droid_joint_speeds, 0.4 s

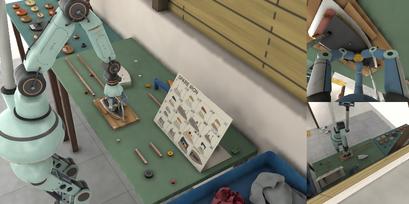R joints 4 26 130 -8 16 79, 345 -42 37, 0 -5 -100, 24 -97 5, 19, tips 0 -17 132, 18 7 133, -12 11 132. Torso joints 276. Base. Camera -221 -1389 1246, 39 67 -63, 86 -51 0

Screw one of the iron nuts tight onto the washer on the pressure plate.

[0.00, 0.00, 0.01, -0.01, 0.00, 0.94, 0.97, 0.000, -0.016, 0.014, 0.014, 0.014, 0.021, -0.019, 0.005, 0.020, 0.000, 0.000, 0.000, 0.000]
